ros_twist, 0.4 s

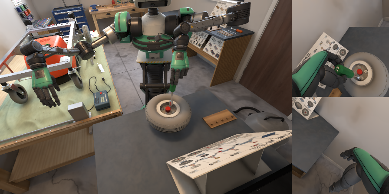R 583 -436 281, 0 0 -100, 89 46 0, 95, tips 15 -8 124, 21 102 126, 4 102 125, -12 103 122, -27 100 104. L 476 113 287, 0 -1 -100, -100 7 0, 22, tips 15 -28 124, 24 -67 125, 7 -63 125, -10 -43 56, -22 -42 51. Base. Camera 1016 50 690, -72 -11 -69, -8 99 -7

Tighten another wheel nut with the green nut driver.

right_twist: {linear: {x: 0.000, y: 0.000, z: 0.000}, angular: {x: 0.00, y: 0.00, z: 0.00}}
right_gripper: {position: 0.095}
right_thumb: {thumb_x: 0.000, thumb_y: 0.000, thumb_z: 0.000}
right_index: {index_x: 0.000, index_y: 0.000, index_z: 0.000}
right_middle: {middle_x: 0.000, middle_y: 0.000, middle_z: 0.000}
right_ring: {ring_x: 0.000, ring_y: 0.000, ring_z: 0.000}
right_little: {little_x: 0.000, little_y: 0.000, little_z: 0.000}
left_twist: {linear: {x: 0.020, y: 0.017, z: 0.003}, angular: {x: 0.02, y: 0.00, z: 0.01}}
left_gripper: {position: 0.008}
left_thumb: {thumb_x: 0.000, thumb_y: 0.000, thumb_z: 0.000}
left_index: {index_x: 0.000, index_y: 0.000, index_z: 0.000}
left_middle: {middle_x: 0.000, middle_y: 0.000, middle_z: 0.000}
left_ring: {ring_x: 0.000, ring_y: 0.000, ring_z: 0.000}
left_little: {little_x: 0.000, little_y: 0.000, little_z: 0.000}
cmd_vel: {linear: {x: 0.000, y: 0.000}, angular: {z: 0.000}}
